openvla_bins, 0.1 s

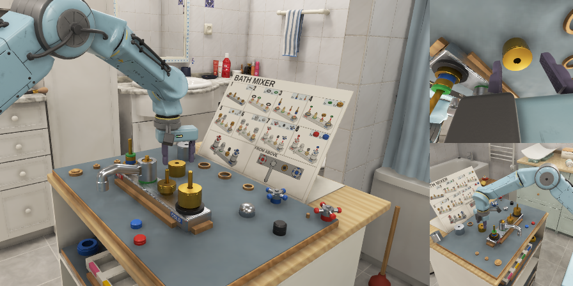R -125 44 884, -4 95 31, 93 -8 37, 59. Base. Camera 1179, 4 -95 -30

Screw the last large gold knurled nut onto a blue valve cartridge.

128 133 130 128 128 128 211 128 128 128
